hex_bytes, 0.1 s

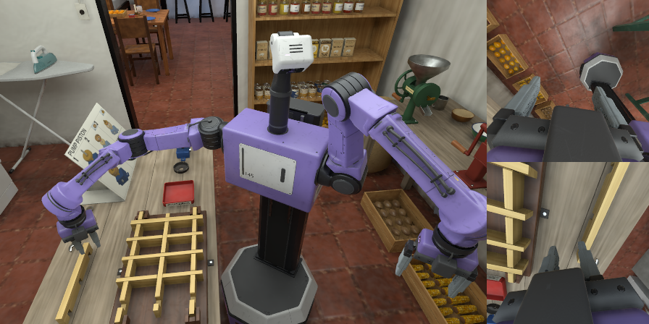R -490 771 553, 1 100 0, -84 1 -54, 36. L 400 599 342, 0 100 0, -88 0 48, 94. Base. Camera 898, 0 62 78, 100 0 0

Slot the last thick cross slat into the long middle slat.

7BD89F8687FD8009329D1800800800800800800000800800800
